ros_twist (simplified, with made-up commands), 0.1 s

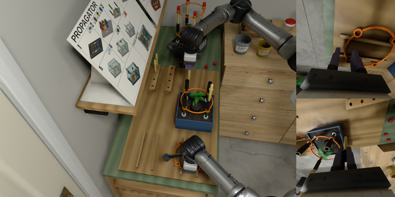R 526 -317 256, 0 0 -100, -26 -97 0, 10. L 586 103 63, 0 0 -100, -26 -97 0, 30. Base. Camera 726 545 1093, 1 -63 -77, -100 7 -7

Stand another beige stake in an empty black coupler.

right_twist: {linear: {x: -0.134, y: 0.130, z: 0.145}, angular: {x: 0.00, y: 0.00, z: 0.00}}
right_gripper: {position: 0.000}
left_twist: {linear: {x: 0.000, y: 0.000, z: 0.000}, angular: {x: 0.00, y: 0.00, z: 0.00}}
left_gripper: {position: 0.030}
cmd_vel: {linear: {x: 0.000, y: 0.000}, angular: {z: 0.00}}
